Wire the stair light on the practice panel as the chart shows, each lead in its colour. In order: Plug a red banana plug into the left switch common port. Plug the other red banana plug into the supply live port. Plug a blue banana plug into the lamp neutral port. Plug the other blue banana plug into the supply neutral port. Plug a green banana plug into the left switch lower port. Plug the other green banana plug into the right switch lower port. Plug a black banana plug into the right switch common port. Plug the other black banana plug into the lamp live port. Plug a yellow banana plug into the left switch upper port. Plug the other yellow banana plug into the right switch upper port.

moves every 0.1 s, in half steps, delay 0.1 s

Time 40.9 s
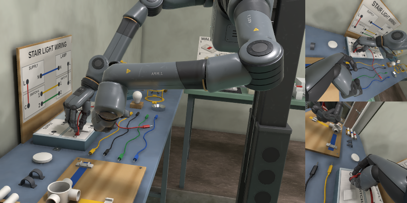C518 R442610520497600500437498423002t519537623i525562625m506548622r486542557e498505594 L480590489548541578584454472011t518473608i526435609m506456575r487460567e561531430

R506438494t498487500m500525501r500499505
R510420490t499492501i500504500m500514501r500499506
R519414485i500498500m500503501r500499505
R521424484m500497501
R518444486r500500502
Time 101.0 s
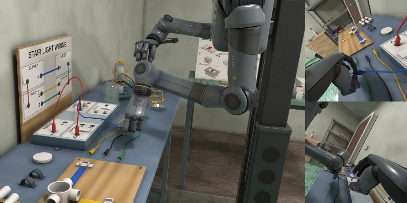C518 R495565586491582443454446430027t517525624i525569625m506568625r487540567e591535665 L487614522490599513510488599000t517460606i525438608m506455564r487458557e571569496

L497486506522528507500e520496453
L497486506522530507500e511494440
L497486506523528506500e508492439
L497486506523528506500
L497484506523528506500
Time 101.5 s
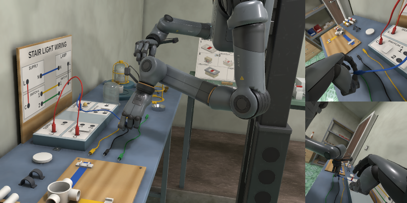C518 R495565586491582443454446430027t517525624i525569625m506568625r487540567e590535665 L487610525491593536536469588000t517460606i525438607m506455563r486458556e574568482

L497486506523528506500
R500500500 L497486506522528507500
L497486506522530507500
L494486506523528506500
L495486507523528506500
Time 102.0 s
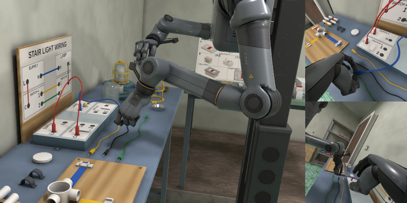C518 R495565586491582443454446430027t517525624i525569625m506568625r487540567e590535665 L486606527499583556560455566000t517460606i525438607m506455563r486458556e579564473

L496486509521528505500e497486461
L495486507521528505500
L495486507523528506500
L495488507523528506500
R500500496 L495488507523530506500
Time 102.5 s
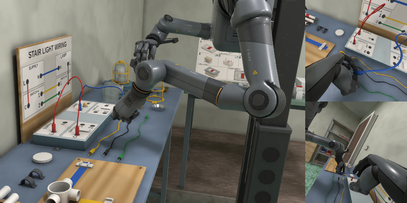C518 R495565586491582443454446430027t517525624i525569625m506568625r487540567e590535665 L485602530513569571576448538000t517459606i525438607m506455563r486458556e578561463

R499500485 L495486507523530506500
R495502464 L496486509523528506500
R489506438 L494486510523528506500
R485510417 L494486510521528505500
R483510405 L493488508521528505500
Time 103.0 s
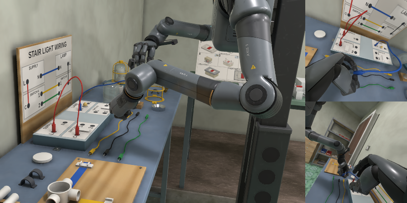C518 R494566576491582443454446430027t517525624i525569625m506568625r487540567e586536665 L484598533530555578585448504000t517459606i525438607m506455563r486458556e572557455

R483508400 L494488510523528506500
R484508402 L494486510522526504500
R489506420 L498488508518522504500
R493504445 L498490505511516503500
R497502470 L499494503505508502500
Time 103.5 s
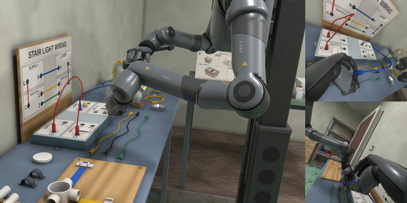C518 R490568552491582443454446430027t517525624i525569625m506568625r487540567e571548656 L483594535546542578585453475000t517459606i525438607m506455563r486458556e563556451

L501498502503502501500
R500500500
hold
hold
R498508492505502502500
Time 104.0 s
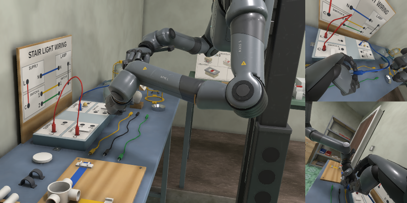C518 R489569549491582443454446430027t517525624i525569625m506568625r487540567e569551653 L483594536547541578585454472000t517459606i525438607m506455563r486458556e562556451

R495518482510506506500
R491530471516510509500
R490538460520512512500
R485540460519510510500
R483538468514508509500
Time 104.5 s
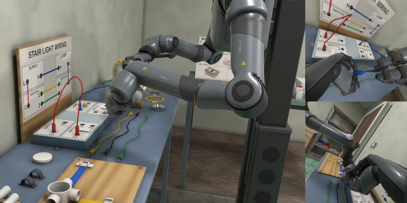C518 R487576542481587455452452427027t517525624i525569625m506568625r487540567e571558644 L483594536547541578585454472000t517459606i525438607m506455563r486458556e562556451

R482534483507506505500
R482530492504502503500
R486522496
R492514498
R496508500
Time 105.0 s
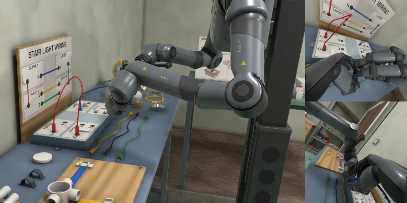C518 R482584539478589460451454425027t517525624i525569625m506568625r487540567e569562636 L483594536547541578585454473000t517459606i525438607m506455563r486458556e562556451

hold
R500500500
R500498500
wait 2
R502502499t500506500i499493500m500495500
R502504499
R502504499t500506500i499493500m500495500
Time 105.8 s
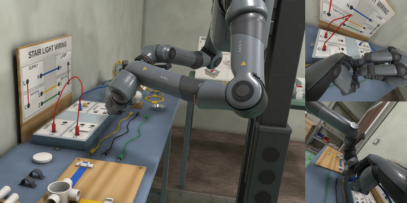C518 R482585539477589460452454425024t517527624i525567625m506567625r487540567e569563635 L483594536547541578585454472000t517459606i525438607m506455563r486458556e562556451

Rt500505500i499493500m500495500
Rt500505500i499493500m500495500
Rt500505500i499492499m500495500
Rt500506500i500497499m500495500
Rt500501499m500495500
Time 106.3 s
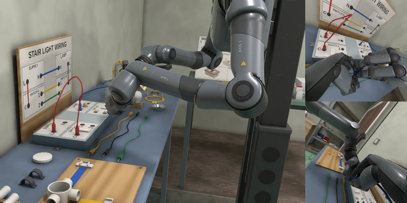C518 R482585539477589460452454425007t517534624i524557626m506559625r487540567e569563635 L483594536547541578585454472000t517459606i525438607m506455563r486458556e562556451

Rt500504499i500496499m500499500
Rt501510497i499493498m500497498r500500499
Rt501516495i499491497m500495497r500500497
Ri499491497m500494497
Rt502515495m500493496r500500497
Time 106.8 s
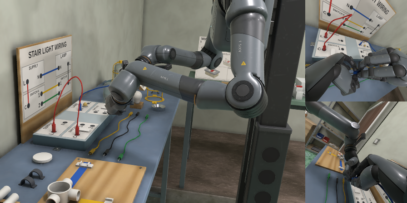C518 R482585539477589460452454425003t517537624i524554625m506557625r487540566e569563635 L483594536547541578585454472000t517459606i525438608m506455563r486458556e562556451

Rm500492496r500500497
Rr500500497 Lt501496499i500504499
Rr500500497 Lt500499500i500501500
Lt500501500i500499500
Rr500501497
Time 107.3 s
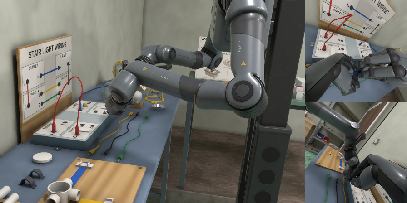C518 R482586539477589460452454425002t517537624i524553625m506557625r487540561e569563635 L483594536547541578585454472000t517460607i525437608m506455563r486458556e562556451

Lt500502499i500498499
Lt500503500i500498500
Rr500501498 Lt500504500i500496500
hold
Lt500506500i500499500m500501503r500501503
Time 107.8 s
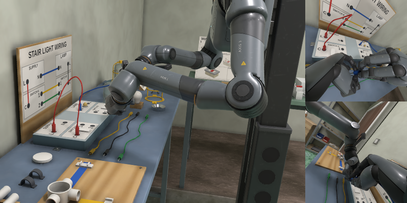C518 R482586539477589460452454425002t517537624i524553625m506557625r487541557e569563635 L483594536547541578585454472002t517463606i526434608m506455563r486458556e562556451

Lt500507501i500501501m500500506r500501505
Lt501507501i500502501m500500506r500501505
L499500498i500502501m500500506r500501506
L497504495t500502500m500500505r500501505
L495508487m500501504
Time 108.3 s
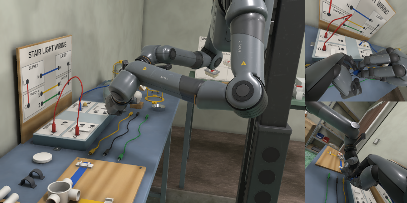C518 R482586539477589460452454425002t517537624i524553625m506557625r487542556e569563635 L483594535547541578585454472011t518472607i526434609m506456570r487459563e562556451

R497500499 L492508477r500500502
R489500501502500499500 L494506463m500500501
R476502502505502497500 L495502444
R451504506510504493500e457502482 L498492424
R425504508513504491500e430498479 L499484410
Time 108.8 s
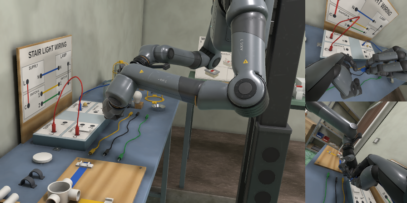C518 R480586539478590462451456425002t517537624i524553625m506557625r487542556e566563635 L482595527547541578585454473011t517472607i526434609m506456575r487460567e563554449

R407506509517504489500 L500480407
R397508512519506490500t502515495m500491496r500501500 L499482414
R396506513519506490500t502518493i499491496m500492496 L500486436
R397506512518506488500t502519493i499490496m500491496 L501490463
R397506512520506487500t502519493 L501496486
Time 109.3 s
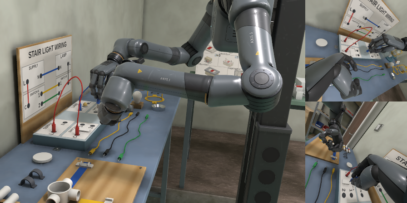C518 R455588542486596477444473422001t517538624i524553625m506557625r486543556e543559628 L482591504547541578585454473011t517472607i526434609m506456575r487460567e567547442

R399508511519506490500 L500500496
R405512510518506491500
R419520509516506492500
R446534506511504494500
R474546503506502499500e479482477
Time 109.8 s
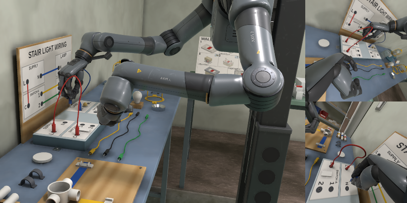C518 R429591546497600494437493422000t516538623i524552624m506557625r486543556e519546616 L482590502547541578585454473011t517472607i526434609m506456575r487460567e567547441

R490550503e489490492
R499544503e497498495
R501530502
R502516499
R500506500
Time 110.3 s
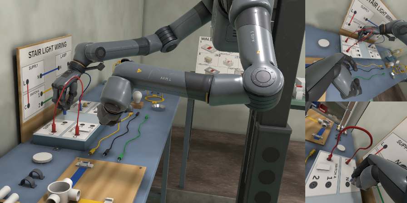C518 R425602547498600497437496423000t516538623i524552624m506557625r486543556e516543612 L482590503547541578585454473011t517472607i526434609m506456575r487460567e567547441

hold
hold
R502504504504500503500
R502512504506500503500
R502516504506500503500
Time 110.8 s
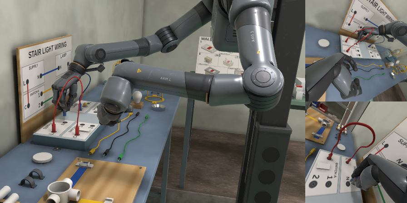C518 R425603547497600498437496423000t516538623i524552624m506557625r486543556e517543612 L482590502547541578585454473011t517472607i526434609m506456575r487460567e567547441

R501516502
R500516500
R500514500
hold
hold
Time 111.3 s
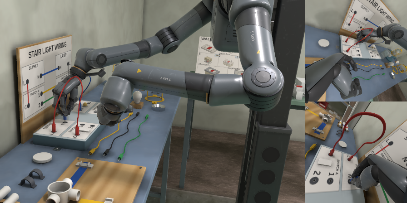C518 R425607547495600500437497423000t516538623i524552624m506557625r486543556e517544611 L482590502547541578585454473011t517472607i526434609m506456575r487460567e567547441

hold
R500504500t504527488i499487494m500486493
R500506500t504530486i499486493m500485492
R501508502m500484492
R501510502i499487494
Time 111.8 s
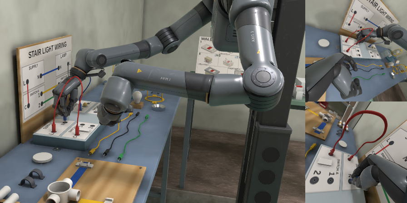C518 R425608547495600500437497423000t516539623i524551624m506558625r486543556e517544611 L482590502547541578585454473011t517472607i526434609m506456575r487460567e567547441

R504514503t505529486m500483491
R506518503502500499500
R505522504503500496500
R506526506i499491496
R506526506
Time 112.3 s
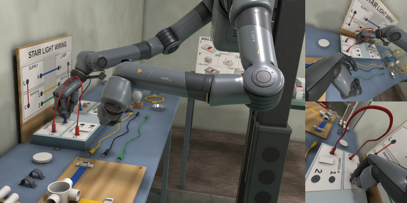C518 R426610547495600501437498423000t516540623i524548623m506559625r486543556e517544610 L482590502547541578585454473011t517472607i526434609m506456575r487460567e567547441

R508528507
R508528507502500495500i499490495m500483492
hold
hold
hold
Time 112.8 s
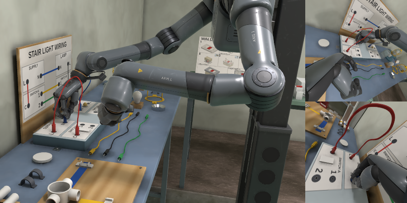C518 R426611547495600501437497422000t515540623i524548623m506560625r486543556e517544610 L482590502547541578585454473011t517472607i526434609m506456575r487460567e567547441

R505522504t504522491i499492496m500486494 L497502499496502502500
R502514504501500497500t501507498i500497499m500495499 L497506499491502505500i500501500
R499506503t500499500i500501500m500501500 L496514497485500510500
R498500501500500500500t500499500 L497518495479500516500
R497496499t500499500i500503500m500502500 L498520496474502519500
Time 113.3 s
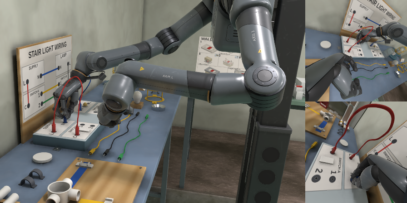C518 R426610547495600501437498422000t515538623i524548623m506561625r486543556e517545610 L482593502545550574587457476010t517472607i526435609m506456575r487460567e568546440

R496492500t500499499i500503500 L500520496470502521500
R497476499t501495500i501509501m500505500r500499502 L502522495470502521500
R498458501t502487500i502516501m500510499r500499505 L503522496470502521500
R502440499i502519501m500508499r500498506 L503522496470502521500
R505424497t501493500i501511501m500503500r500498506 L501522497470502521500
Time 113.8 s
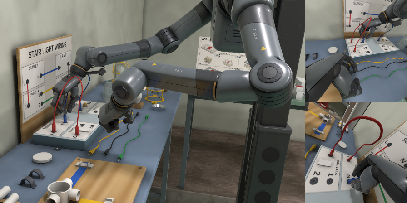C518 R426604547495600501437497423020t516529623i525561623m506569625r487542560e517544612 L482599500535576555594469484010t517472607i526435609m506456575r487460567e571543439

R509410495m500498500r500499505 L501522497472502520500
R513400491 L502522495472502520500
R514396488r500500502 L502524495470502521500
R517396489 L503524496470502521500
R527410495496498500500 L503524496470502521500
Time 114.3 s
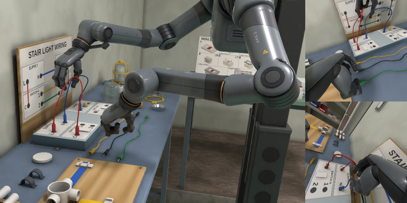C518 R429578545494600501437497423028t516525623i526569624m506569624r487540566e516541618 L481606498520593531598483488010t517472607i526435609m506456575r487460567e576545441

R543428504491498500500e509498538 L503526496472502520500
R565454520485496501500e536522555 L501534497475502518500
R587480531476492502500e569542565 L502540499481502515500
R599496536472490503500 L502548499489500508500
R604500537471490504500 L500548500495500503500
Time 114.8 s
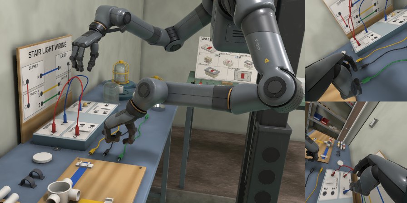C518 R445564548493599486440485421028t516525623i526569624m506569624r487540566e523545630 L481615496505599510599496488010t517472607i526435609m506456575r487460567e581550448

R604504537470492503500 L500536500498500501500
R603504536470492503500 L499518498
R604504537470490503500 L501508497
R602504538471490504500
R599504536472492503500e622494541
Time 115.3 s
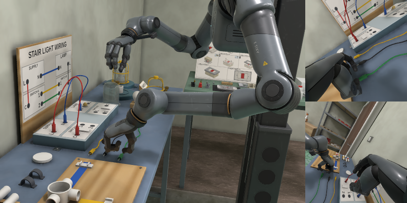C518 R473564557490591459448460424028t516525623i526569624m506569624r487540566e554553646 L481622496504599509599497488010t517472607i526435609m506456575r487460567e582553451

R590504533474492503500e613486533
R567502523480494501500
R539502513487496500500
R517504507
hold
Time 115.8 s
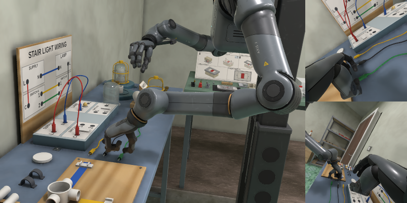C518 R492564563490582443453446430028t516525623i526569624m506569624r487540566e580550654 L481622496504599509599497488010t517472607i526435609m506456575r487460567e582553451

L498500501
hold
hold
L502508499
L502516499
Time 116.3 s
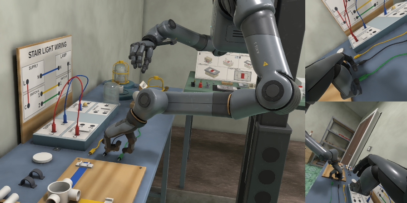C518 R492564563491582443453446430028t516525623i526569624m506569624r487540566e581550654 L481622496504600509599497488010t517472607i526435609m506456575r487460567e582553451

L500522500
L500524500
L501522502
L501520502
L500516500
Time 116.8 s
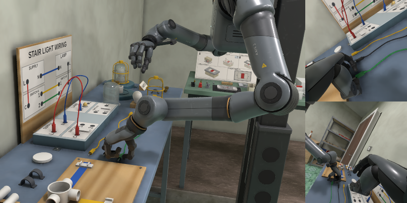C518 R492564563491582443453446430028t516525623i526569624m506569624r487540566e581550654 L482628496504599509599497488010t517472607i526435609m506456575r487460567e581554453

L499512498
L501508497500498500500t500499500
hold
Lt500499501
hold
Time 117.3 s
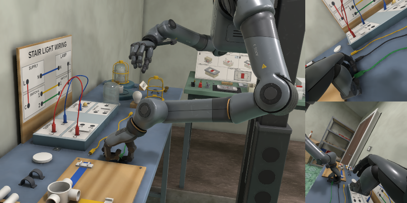C518 R492564563491582443453446430028t516525623i526569624m506569624r487540566e581550654 L481629496504600509599497489009t517472607i526436608m506456575r487460567e581555454

Lt500498501i500501501
Lt500496501i499504501
Lt500496500
L502508499i500504500
Lt500498500i500505500
Lt500498500
Lt500498501i500502501
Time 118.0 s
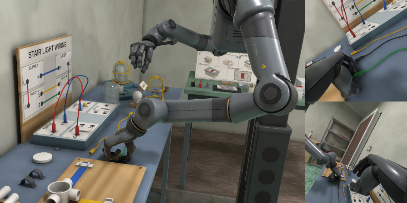C518 R492564563491582443453446430028t516525623i526569624m506569624r487540566e581550654 L481629496504600509599497489003t517468607i525441608m506456575r487460567e581555454

Lt500500499i500501499
Lt501497498i500503498m500500497r500500497
Lt501494497i500506497
L502506499m500500497r500500497
Lt501494498i500506498m500500497r500500497
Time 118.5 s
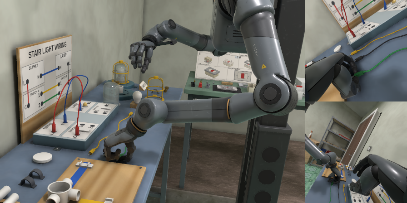C518 R492564563491582443453446430028t516525623i526569624m506569624r487540566e581550654 L481629496504600509599497489001t517467606i525443607m506456572r487460564e581555454

L502504499t501496499i500504499m500500497r500500497
L502500499t501498500i500502500m500500497r500500497
L502496499r500499498
L502488499
L500478500t501496499i500503499r500499501
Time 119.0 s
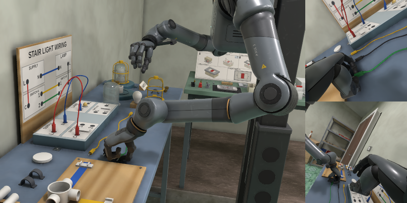C518 R492564563491582443453446430028t516525623i526569624m506569624r487540566e581550654 L481629496504600509599497489001t517467607i525443608m506456568r487459560e582555454

L500466500m500500501
L500458500i500504499
L500452504505500497500
L500450509510500493500
L500458516518500486500t500495499i500505498m500500499
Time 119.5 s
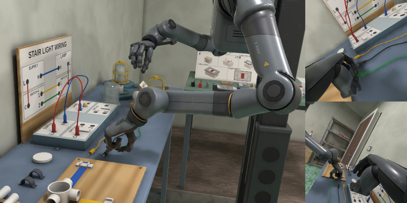C518 R492564563491582443453446430028t516525623i526569624m506569624r487540566e581550654 L481619497505599511599496489000t518466607i525444609m506456569r487458561e582552451

L497466524525498482500e471484470
L496470527530498479500t500494498i499506497m500500498r500500498
L496472527532498479500t501493497i499507496m500500498
L497472529532498479500t501492497m500500497r500499497
L497474529530498479500t501493497
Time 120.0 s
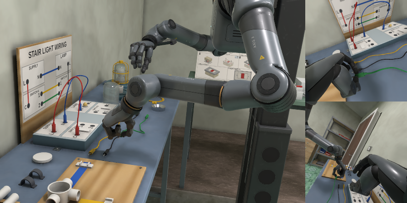C518 R492564563491582443453446430028t516525623i526569624m506569624r487540566e581550654 L481610503520592533598483488000t517466608i525445609m506456567r487458559e575549444

L497474529530498479500t501496498i500505497m500499498r500499498
R499500498 L497474529532498479500m500499500
R497502486 L497474529532498479500m500500501r500500501
R495504469 L497476529532498479500i500504498
R490508444 L497476529532498479500r500501501
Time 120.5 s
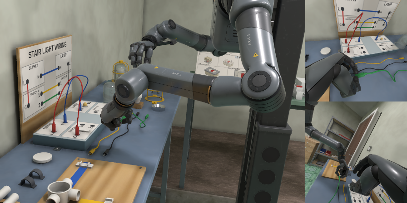C518 R492564562491582443453446430028t516525623i526569624m506569624r487540566e580550654 L481602512536573558593468483000t517466608i525445609m506455565r486457557e568548443

R487510421 L500476530530498479500
R485510408e459546436 L499478528528498480500
R486512410e463544431 L500480525526498481500
R491508432e474528448 L499484519520500487500
R495504457e487516466 L499490512513500491500
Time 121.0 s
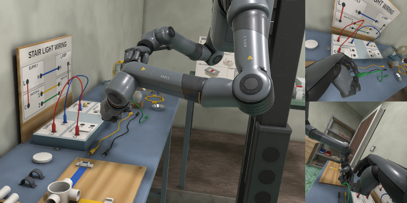C518 R488567541491582443453446430028t516525623i526569624m506569624r487540566e570560640 L481595521546547575586456475000t517466608i525445609m506456565r487458558e564551446

R498502483e495508482 L501496506
L502498504502500499500
hold
R500498500
R499500498
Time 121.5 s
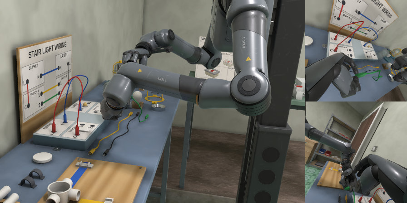C518 R487568536491582443453446430028t516525623i526569624m506569624r487540566e568562636 L481593522548541578584454472000t517466608i525445609m506456565r487458558e563552447

R497510495498500501500
R495522491496500500500
R491540487493498499500
R486554482491498500500
R485554481493500499500
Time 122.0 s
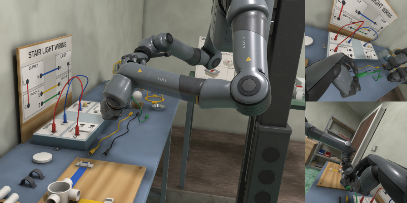C518 R486573534491580441454444431028t516525623i526569624m506569624r487540566e567563635 L481593522548541578584454472000t517466608i525445609m506456565r487458558e563552447

R485546481495500498500
R486538482
R487530484
R490520490
R493512495
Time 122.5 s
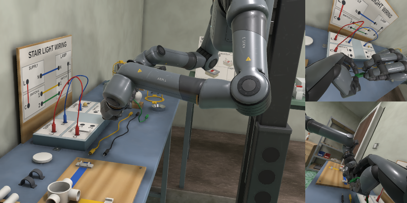C518 R482585529492578437454441433028t516525623i526569624m506569624r487540566e563563632 L481594522548541578584454472000t517466608i525445609m506456565r487458558e563552447

R496506497
hold
R502500499
hold
hold
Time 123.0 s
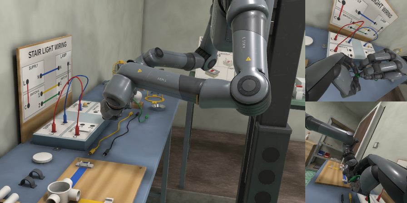C518 R481586528492578437454442433028t516525623i526569624m506569624r487540566e562564631 L481594522548541578584454472000t517466608i525445609m506456565r487458558e563552447

Lt501496499i500505497
R500502500t500504500i500496500m500495500
R502502499
R503502496i500496500m500495500
Rt500503500i500496500m500495500
